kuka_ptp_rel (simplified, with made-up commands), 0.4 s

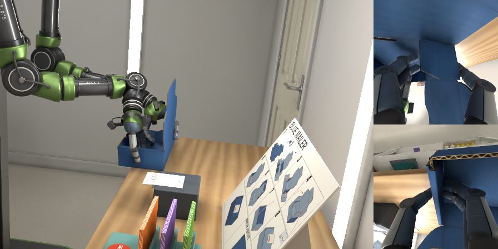R joints -31 6 86 -48 -105 -62, 489 -106 35, 22 -14 -97, 1 99 -14, 4, tips 0 -2 144, 12 20 145, -12 19 145. L joints -4 -10 93 36 -20 -170, 538 87 47, 39 -62 -68, 92 34 21, 67, tips 0 44 145, 12 -42 146, -12 -39 146. Torso joints 697. Base. Camera 722 -1307 503, -7 96 -27, 99 10 9

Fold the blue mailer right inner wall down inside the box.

R: PTP_REL {A1 -0.03, A2 0.07, A3 -0.18, A4 0.02, A5 0.06, A6 0.11}
R: GRIP(0.0)
L: PTP_REL {A1 3.76, A2 3.65, A3 -2.74, A4 3.74, A5 -10.94, A6 3.77}
L: GRIP(64.8)
L: SET_thumb({thumb_x 0.0, thumb_y 13.7, thumb_z 2.7})
L: SET_index({index_x 0.0, index_y -6.5, index_z 0.5})
L: SET_middle({middle_x 0.0, middle_y -9.4, middle_z 1.7})
